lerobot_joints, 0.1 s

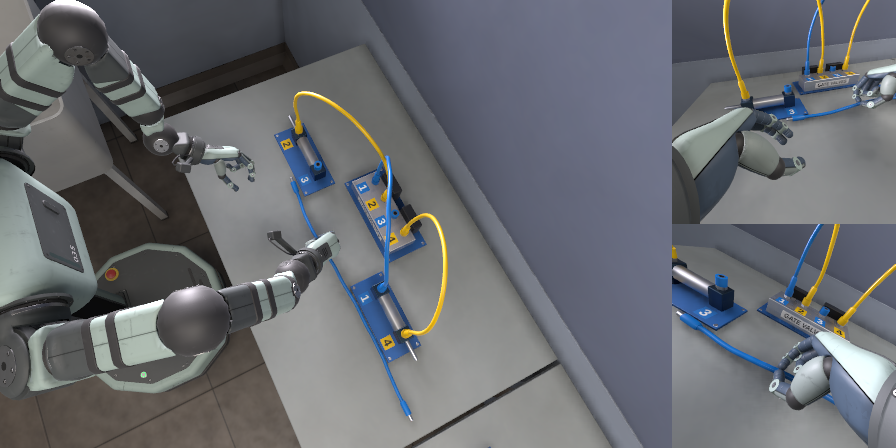R joints 123 14 4 100 -19 12 -3, 577 -143 21, 1 45 -90, 100 1 1, 0, tips 14 31 91, 16 44 92, 5 38 53, -8 35 48. L joints 131 -5 2 130 -33 48 18, 467 48 57, 15 -67 -72, -98 -22 0, 29, tips 13 -18 105, 20 -60 105, 5 -60 105, -8 -34 56. Torso joints 658. Base. Camera 452 -400 1009, 17 26 -95, 91 -42 5
{"right_j1.pos": 122.9, "right_j2.pos": 13.9, "right_j3.pos": 4.1, "right_j4.pos": 100.0, "right_j5.pos": -18.8, "right_j6.pos": 11.7, "right_j7.pos": -2.9, "right_grip.pos": 0, "right_thumb_x.pos": 14.2, "right_thumb_y.pos": 30.9, "right_thumb_z.pos": 91.4, "right_index_x.pos": 15.9, "right_index_y.pos": 43.8, "right_index_z.pos": 91.6, "right_middle_x.pos": 5.2, "right_middle_y.pos": 37.7, "right_middle_z.pos": 52.9, "right_ring_x.pos": -8.5, "right_ring_y.pos": 35.4, "right_ring_z.pos": 47.6, "left_j1.pos": 130.8, "left_j2.pos": -4.6, "left_j3.pos": 1.8, "left_j4.pos": 130.4, "left_j5.pos": -32.8, "left_j6.pos": 47.8, "left_j7.pos": 18.2, "left_grip.pos": 36, "left_thumb_x.pos": 12.6, "left_thumb_y.pos": -18.5, "left_thumb_z.pos": 104.6, "left_index_x.pos": 19.8, "left_index_y.pos": -59.9, "left_index_z.pos": 105.0, "left_middle_x.pos": 5.1, "left_middle_y.pos": -60.1, "left_middle_z.pos": 105.3, "left_ring_x.pos": -8.4, "left_ring_y.pos": -34.0, "left_ring_z.pos": 55.6, "t1.pos": 658.3, "forward.pos": 0.0, "left.pos": 0.0, "turn_left.pos": 0.0}

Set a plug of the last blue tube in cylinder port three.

{"right_j1.pos": 130.3, "right_j2.pos": 14.8, "right_j3.pos": 2.7, "right_j4.pos": 104.8, "right_j5.pos": -19.5, "right_j6.pos": 8.0, "right_j7.pos": -4.4, "right_grip.pos": 0, "right_thumb_x.pos": 17.7, "right_thumb_y.pos": 53.4, "right_thumb_z.pos": 75.4, "right_index_x.pos": 20.4, "right_index_y.pos": 24.3, "right_index_z.pos": 76.1, "right_middle_x.pos": 5.2, "right_middle_y.pos": 38.6, "right_middle_z.pos": 51.4, "right_ring_x.pos": -8.5, "right_ring_y.pos": 36.0, "right_ring_z.pos": 46.4, "left_j1.pos": 130.9, "left_j2.pos": -4.6, "left_j3.pos": 1.8, "left_j4.pos": 130.5, "left_j5.pos": -32.8, "left_j6.pos": 47.8, "left_j7.pos": 18.2, "left_grip.pos": 36, "left_thumb_x.pos": 12.7, "left_thumb_y.pos": -17.9, "left_thumb_z.pos": 104.6, "left_index_x.pos": 19.8, "left_index_y.pos": -59.8, "left_index_z.pos": 105.0, "left_middle_x.pos": 5.1, "left_middle_y.pos": -59.9, "left_middle_z.pos": 105.2, "left_ring_x.pos": -8.3, "left_ring_y.pos": -33.8, "left_ring_z.pos": 55.3, "t1.pos": 658.5, "forward.pos": -0.1, "left.pos": -0.1, "turn_left.pos": 0.0}
